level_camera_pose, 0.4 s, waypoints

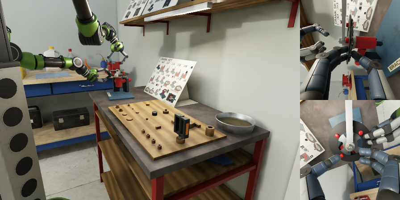R -223 147 1304, 0 100 0, -99 0 -13, 40, tips 0 -29 130, 12 28 131, -12 28 130. L -285 218 1276, 81 9 58, -7 100 -5, 4, tips 0 10 145, 12 -11 146, -12 -11 146. Base. Camera 1223, 0 30 95, 100 -1 0
R444537576500600500401500487040t500500500i500500500m500500500 L429554569581509558493600495004t500500500i500500500m500500500 B500500500

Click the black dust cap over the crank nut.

R444533576500600500401500487040i500501500 L429554569581509558493600495000t500489496i500508496m500509496
